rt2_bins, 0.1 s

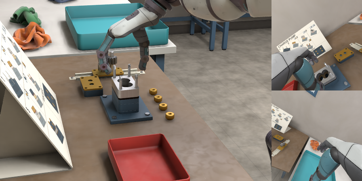R 545 -429 445, 0 0 -100, 100 0 0, 119, tips 21 -14 152, 30 130 154, 6 130 155. L 707 161 139, 3 1 -100, -99 -13 -3, 80, tips 21 -8 153, 33 -108 155, 9 -108 154. Camera 837 1342 585, -12 -91 -40, -99 13 1

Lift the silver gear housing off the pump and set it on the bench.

0 128 128 128 128 128 128 0 128 128 128 128 128 128 128 128 128 128 128 123 128 128 128 83 128 128 128 128 128 128 128 128 128
